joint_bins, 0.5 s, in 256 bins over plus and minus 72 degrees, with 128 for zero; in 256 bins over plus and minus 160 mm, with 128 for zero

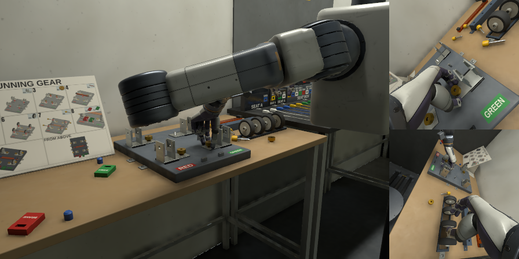R joints 92 90 -86 126 110 -61 -29, 395 -290 991, 0 0 -100, 47 88 0, 36, tips 15 21 124, 24 73 125, 6 72 125, -10 40 66, -22 39 60. L joints 69 52 -86 132 39 -70 63, 447 112 871, 0 0 -100, -92 39 0, 34, tips 15 -22 124, 24 -71 126, 6 -72 125, -10 -40 66, -21 -39 59. Torso joints 657. Base. Camera -167 830 1164, 66 -70 -25, -73 -68 -2

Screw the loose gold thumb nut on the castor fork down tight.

128 128 128 128 128 128 128 96 128 128 128 128 128 128 128 128 128 128 128 128 128 128 128 122 105 132 124 119 72 187 91 128 128 128 128 128 128 128 128 128 128 128 128 128 128 128 129 128 128 128
